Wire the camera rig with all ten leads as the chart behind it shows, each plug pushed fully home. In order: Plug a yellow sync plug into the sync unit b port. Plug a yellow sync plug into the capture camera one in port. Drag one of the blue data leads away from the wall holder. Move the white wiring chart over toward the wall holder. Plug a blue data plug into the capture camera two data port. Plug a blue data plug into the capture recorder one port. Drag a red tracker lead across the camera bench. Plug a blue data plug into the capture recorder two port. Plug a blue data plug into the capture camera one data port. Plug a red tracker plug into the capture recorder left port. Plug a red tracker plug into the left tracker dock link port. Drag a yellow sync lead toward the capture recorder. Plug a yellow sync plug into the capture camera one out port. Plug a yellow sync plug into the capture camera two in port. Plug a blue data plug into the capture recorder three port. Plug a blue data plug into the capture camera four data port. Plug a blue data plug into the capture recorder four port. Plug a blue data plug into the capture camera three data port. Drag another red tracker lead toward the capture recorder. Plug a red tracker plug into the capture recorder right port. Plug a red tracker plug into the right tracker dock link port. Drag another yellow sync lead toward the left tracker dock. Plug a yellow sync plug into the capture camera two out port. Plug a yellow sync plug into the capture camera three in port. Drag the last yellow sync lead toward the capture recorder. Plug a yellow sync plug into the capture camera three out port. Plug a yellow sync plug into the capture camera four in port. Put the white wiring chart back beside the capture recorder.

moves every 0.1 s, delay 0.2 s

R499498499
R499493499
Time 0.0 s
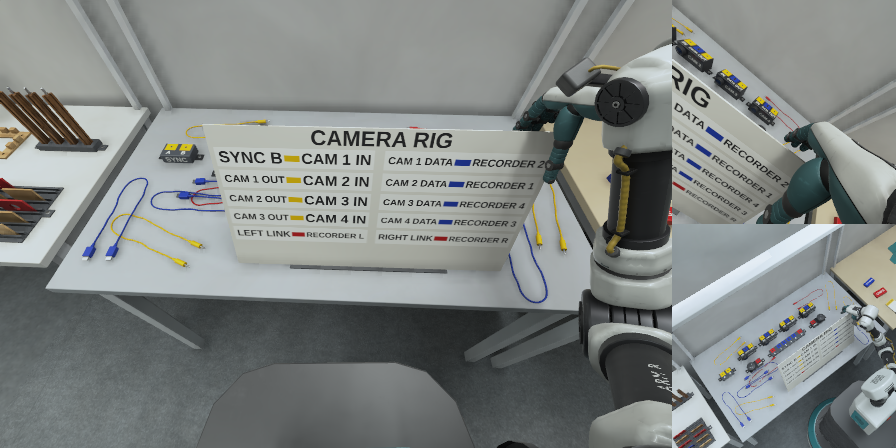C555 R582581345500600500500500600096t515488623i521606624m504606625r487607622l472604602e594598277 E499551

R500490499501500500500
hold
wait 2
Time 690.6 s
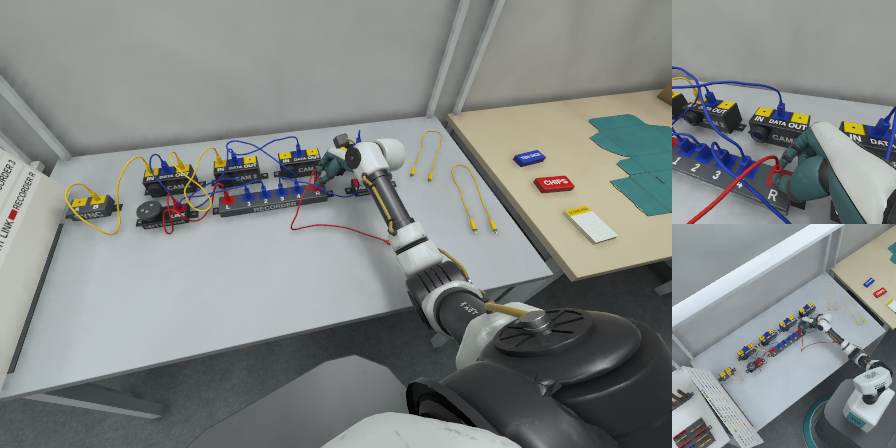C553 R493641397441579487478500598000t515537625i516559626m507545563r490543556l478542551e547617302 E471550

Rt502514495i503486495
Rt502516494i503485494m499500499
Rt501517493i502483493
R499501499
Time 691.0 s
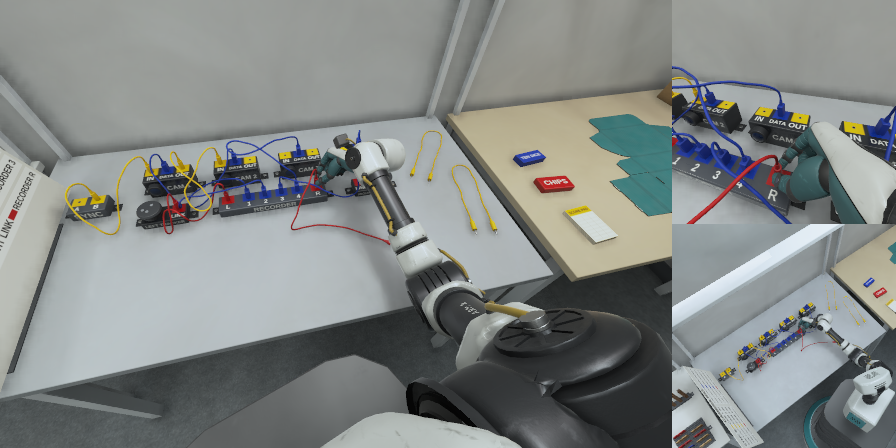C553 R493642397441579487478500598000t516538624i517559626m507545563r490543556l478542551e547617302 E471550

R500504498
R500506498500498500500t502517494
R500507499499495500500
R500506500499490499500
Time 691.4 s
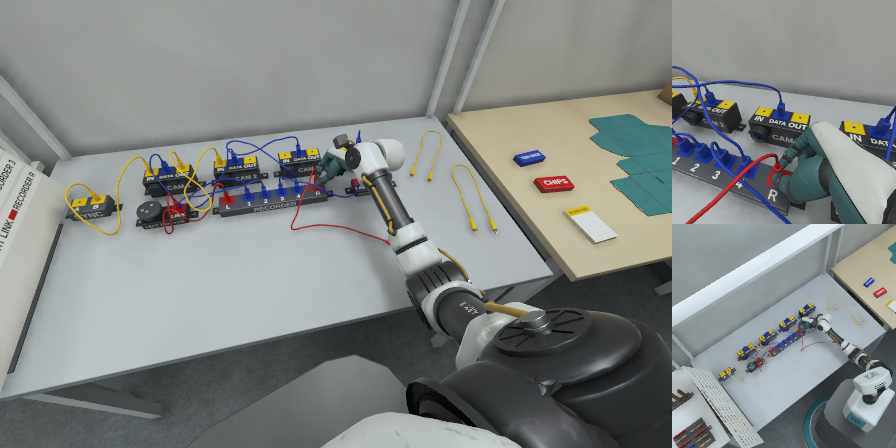C553 R493642397441579487478500598000t516538624i516558625m506545562r490543556l478542551e547617302 E471550

R500505500499486499500
R499505500500484499500
R499504500500485500500t498516494
R499504499500489500500
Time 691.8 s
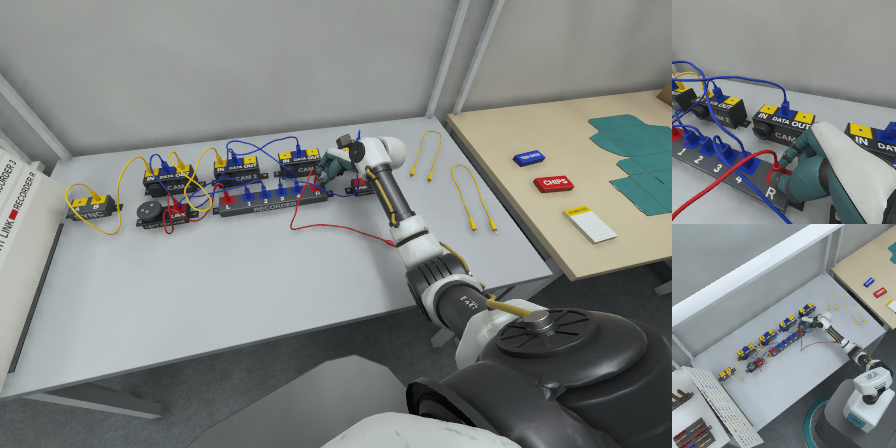C553 R493643397443579479465500594000t518538624i516558625m506545562r490543556l478542551e547613308 E471550

hold
hold
hold
Rt496516494
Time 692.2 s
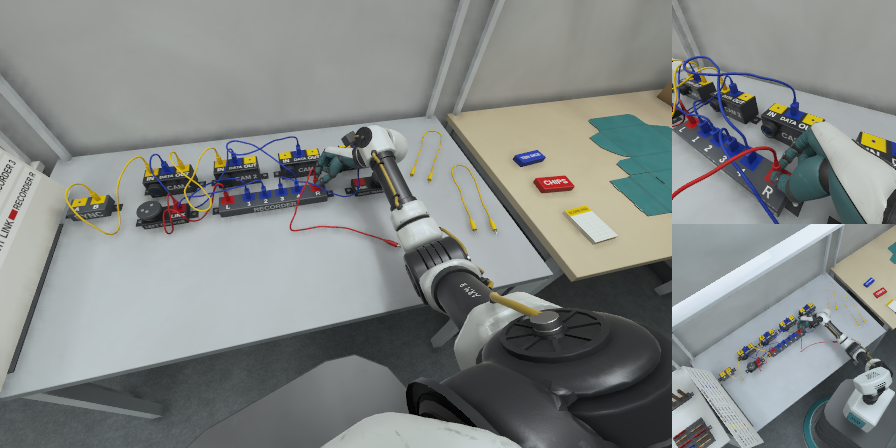C553 R493643398445579473454499589000t519538624i516558625m506545562r490543556l478542551e546610311 E471550

hold
hold
hold
hold
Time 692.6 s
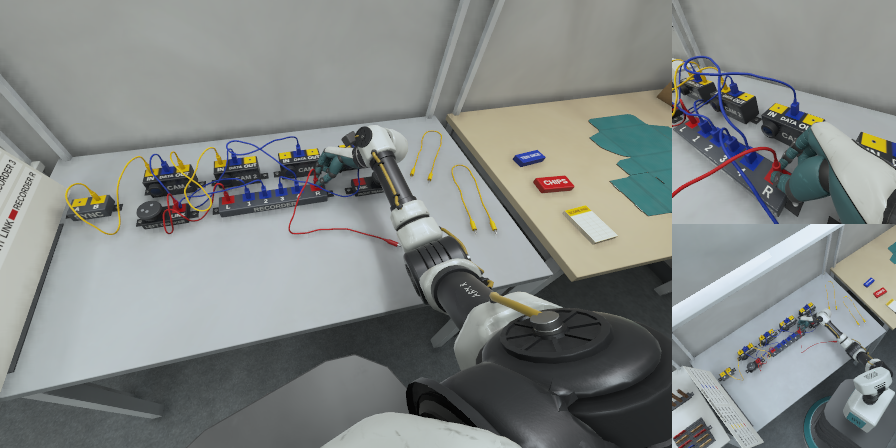C553 R493643398445579473454499589000t518538624i516558625m506545562r490543556l478542551e546610311 E471550

R499501499t497512496i502487496
R499499499499500499500t499504499i501496499
R499499499t500499500i500501500
R499499499500500498500t501497500i500503500
R498495498504499492500t500495500i499505500
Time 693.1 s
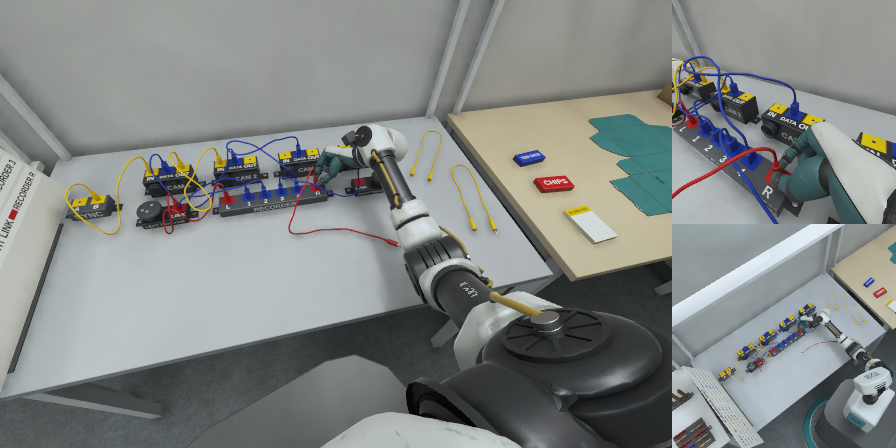C553 R493643398446579472455500589000t517537625i516559625m506545562r490543556l478542551e546610311 E471550

R496489497508499486500t499492500i499507500m500499505r500498503l501498503
R494485496511500482500t498493500i499504500m500499504r500497504l500499503
R494485496511500480500t498496500m500499507r500498506l501498505
R494486496511500480500m500500504l500499503
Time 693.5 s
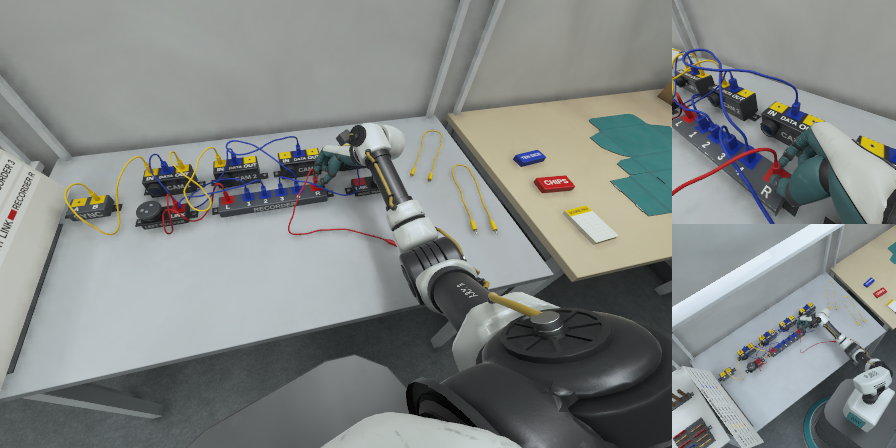C553 R493642397456587477454500589009t517530625i515565625m506544565r490542558l478541553e542612309 E471550

R495488496510500481500m500500503
R497492497507500488500m500500502r500500502l500500502
R498495498503500494500m500500502r500500502
Rm500500502r500500502
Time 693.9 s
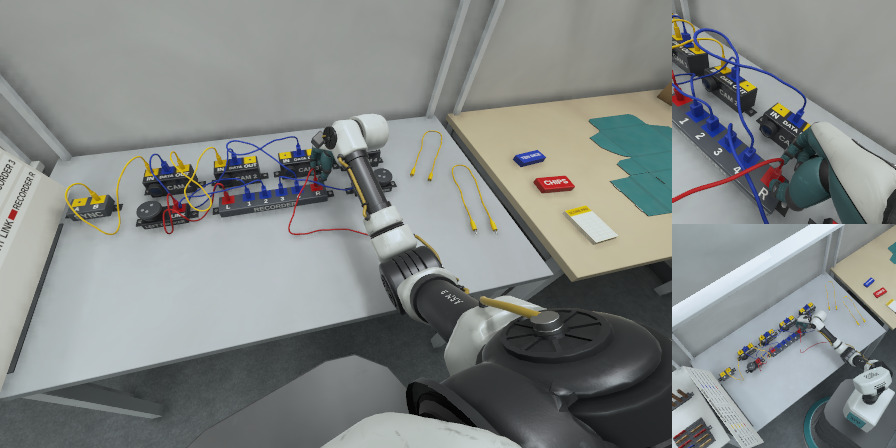C553 R492638397479597489454500589012t516528625i515566625m506543570r490540563l478540556e533614306 E471550

Rm500500502r500500502l501500501
Rm500500502l501500501
Rm500500502
Rm500501502l500500501
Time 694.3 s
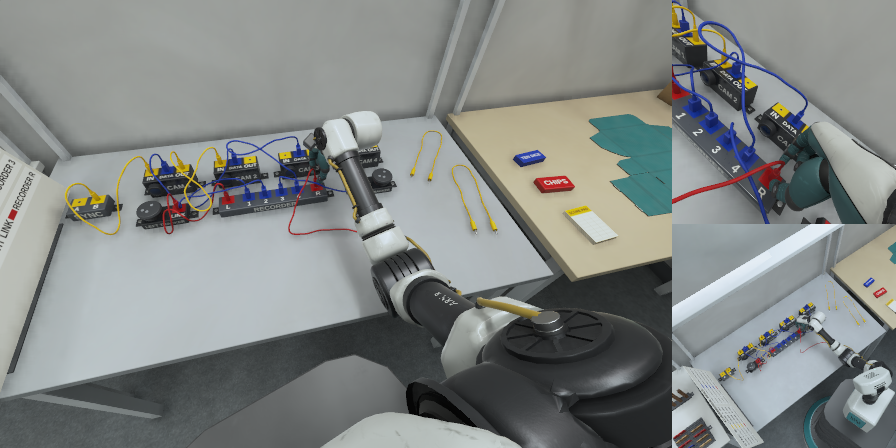C553 R492637397482598491454500589012t516528625i515566625m506543572r490540565l478540558e532614306 E471550

hold
R500499498
hold
hold
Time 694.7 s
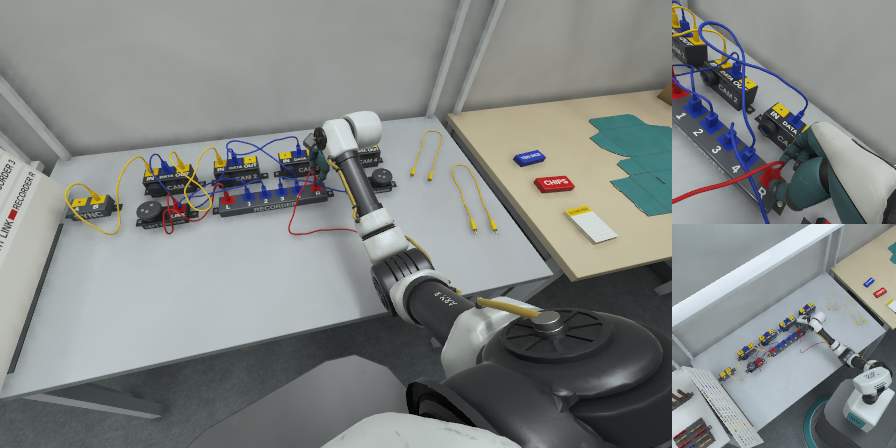C553 R492637397482598490454500589012t516528625i515566625m506543574r490540566l478539559e532614306 E471550

hold
hold
R498497499t500505500i501495500
R497496500
Rt499505500i500495500
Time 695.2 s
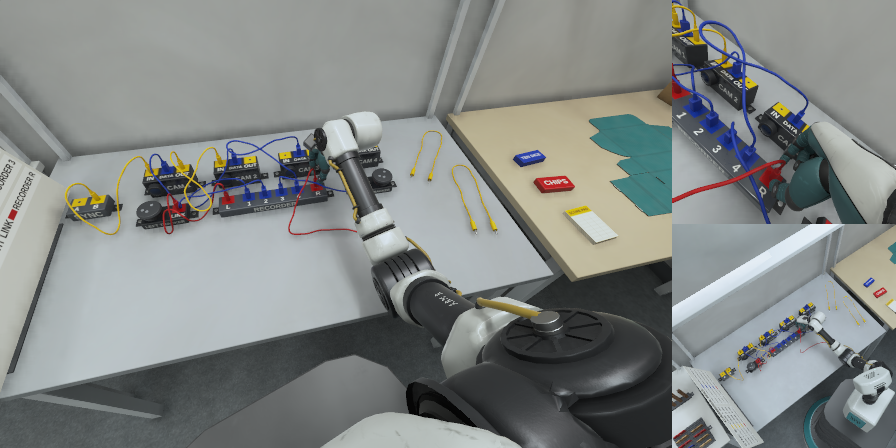C553 R492638397482598490454500589010t516529625i515565625m506543574r490540566l478540559e532614306 E471550

Rt499505500i500495500
Rt499505500i500495500
Rt500505500i501495500
Rt501505500i501495500
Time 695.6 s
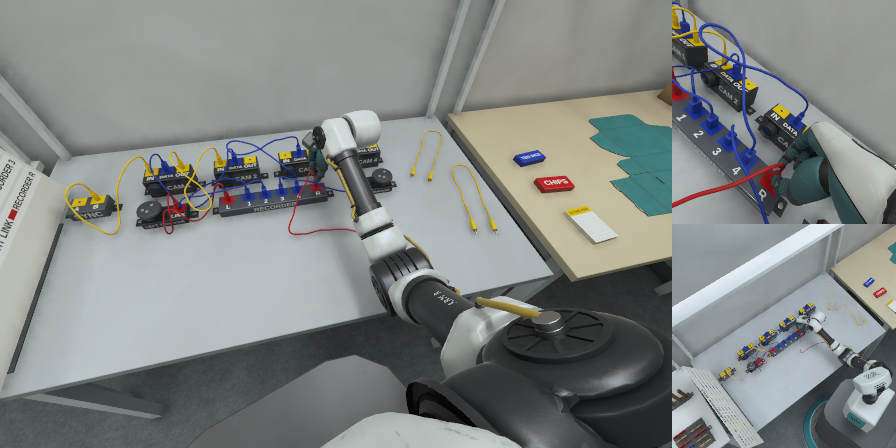C553 R491637397482598490454500589000t515536625i516558626m506544574r490540566l478540559e532614307 E471550

Rt500505500
R501499498t501505498i501494498
R502500498t501512496i502488496m500500497r500500498l501500498
R502501498t502517494i503482494r500500497
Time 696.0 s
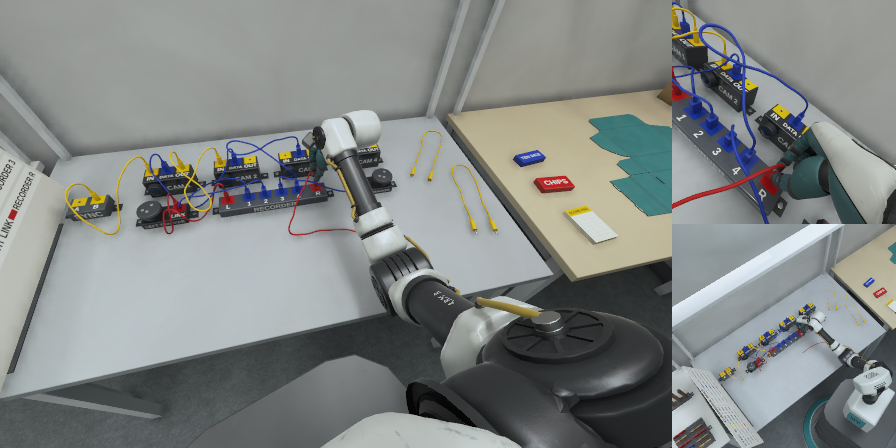C553 R491637397482598491454500589000t515538625i516556626m506544574r490540566l478540559e532614307 E471550

R501502498m500500497r500500497l501500497
R500503498i502483493m500500497r500500497
R500505498t501517494m500500497r500500497l501500498
R500506498m500500497r500500497l500500498
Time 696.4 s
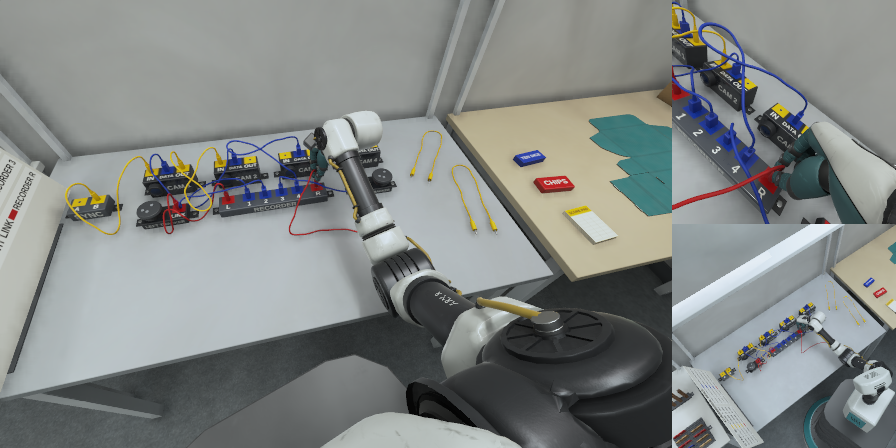C553 R492637397481598491454500589000t516539625i519554626m506544570r490540562l479540556e532614307 E471550

R500507498
Rm500500497r500501497l500500498
hold
Rm500500497r500501498l500501498
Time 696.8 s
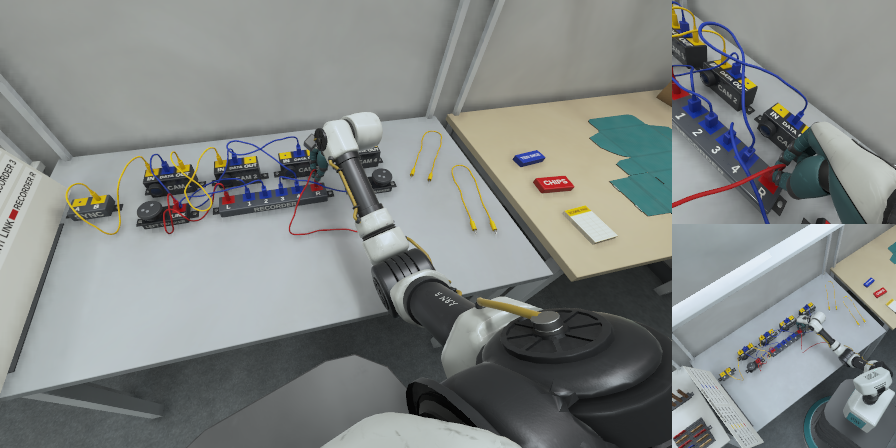C553 R492638397481598491454499589000t516540625i519555626m506544567r490540559l479540554e532614307 E471550

hold
Rm500501498r500501498l500501498
R500507497
R500509497
